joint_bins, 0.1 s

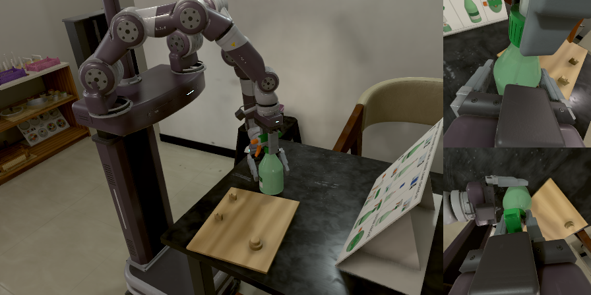R joints -34 44 29 71 -1 37 -22, 447 72 912, 1 -1 -100, 85 -53 1, 34. L joints 7 48 89 40 -55 -66 1, 453 66 817, 63 -68 -38, -74 -67 -3, 94. Torso joints 778. Base. Camera 909 -806 1488, -52 70 -49, 83 55 -10

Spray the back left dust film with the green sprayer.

129 122 134 124 128 131 127 67 139 124 124 145 120 124 120 255 128 128 128 128
